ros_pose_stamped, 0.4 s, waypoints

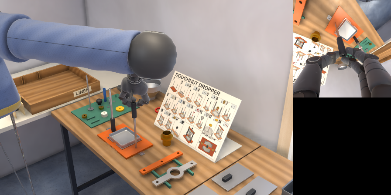R 606 -284 256, 29 41 -86, -53 82 21, 7, tips 0 -17 177, 15 18 178, -15 8 175. Base. Camera -269 -1366 1036, 58 66 -48, 74 -67 -3
pose: {position: {x: 0.6063, y: -0.2835, z: 0.2564}, orientation: {x: -0.248, y: 0.933, z: 0.168, w: 0.200}}
gripper: {position: 0.0073}
thumb: {thumb_x: 0.0000, thumb_y: -0.0166, thumb_z: 0.1768}
index: {index_x: 0.0152, index_y: 0.0181, index_z: 0.1783}
middle: {middle_x: -0.0152, middle_y: 0.0083, middle_z: 0.1748}
base: {forward: 0.0000, left: 0.0000, turn_left: 0.000}

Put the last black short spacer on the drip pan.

pose: {position: {x: 0.6062, y: -0.2833, z: 0.1393}, orientation: {x: -0.248, y: 0.932, z: 0.168, w: 0.203}}
gripper: {position: 0.0000}
thumb: {thumb_x: 0.0000, thumb_y: -0.0087, thumb_z: 0.1738}
index: {index_x: 0.0152, index_y: 0.0050, index_z: 0.1733}
middle: {middle_x: -0.0152, middle_y: 0.0088, middle_z: 0.1748}
